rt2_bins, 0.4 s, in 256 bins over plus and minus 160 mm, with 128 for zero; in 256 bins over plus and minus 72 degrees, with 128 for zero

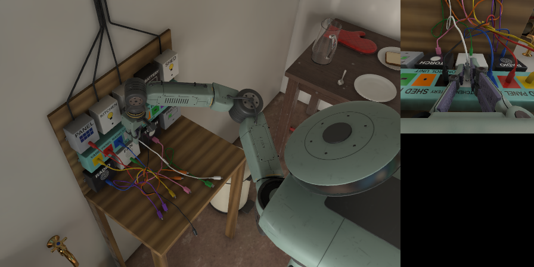R 792 15 203, 18 0 -98, -2 100 0, 11. Base. Camera 81 568 1250, 39 -51 -77, -80 -60 0

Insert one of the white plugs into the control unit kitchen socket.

0 136 128 128 128 128 128 255 128 128 128
